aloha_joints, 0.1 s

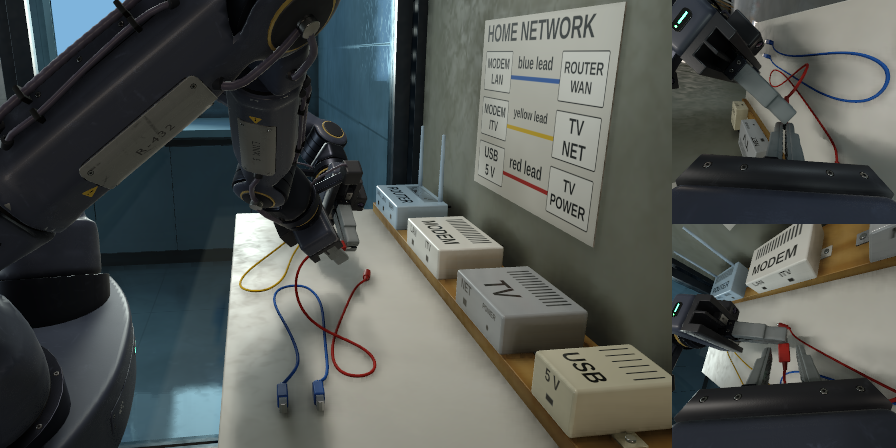R joints -13 53 32 110 50 -28 144, 466 163 91, 51 57 -64, 20 -81 -56, 34. L joints 43 45 36 90 13 60 -14, 494 177 91, 1 -84 -55, -13 54 -83, 3. Torso joints 463. Base. Camera 275 -657 372, 22 93 -28, 97 -23 0
[0.752, 0.791, 0.629, 1.578, 0.219, 1.044, -0.238, 0.03, -0.232, 0.932, 0.562, 1.921, 0.868, -0.496, 2.508, 0.31, 0.463, 0.000, 0.000, 0.000]

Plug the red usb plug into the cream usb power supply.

[0.752, 0.791, 0.629, 1.578, 0.219, 1.044, -0.238, 0.00, -0.229, 0.930, 0.562, 1.921, 0.868, -0.492, 2.507, 0.03, 0.463, 0.000, 0.000, 0.000]
